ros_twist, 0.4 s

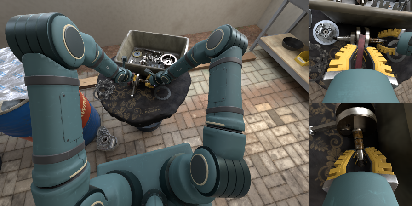R 634 -107 44, 50 49 -72, 86 -42 31, 15. L 626 -1 128, 52 -32 -79, -52 -86 0, 14. Camera 76 -15 724, 50 -12 -86, -23 -97 0

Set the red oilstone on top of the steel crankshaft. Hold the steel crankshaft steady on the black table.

right_twist: {linear: {x: 0.000, y: 0.000, z: 0.000}, angular: {x: 0.00, y: 0.00, z: 0.00}}
right_gripper: {position: 0.011}
left_twist: {linear: {x: 0.019, y: 0.010, z: 0.005}, angular: {x: 0.00, y: 0.00, z: 0.01}}
left_gripper: {position: 0.011}
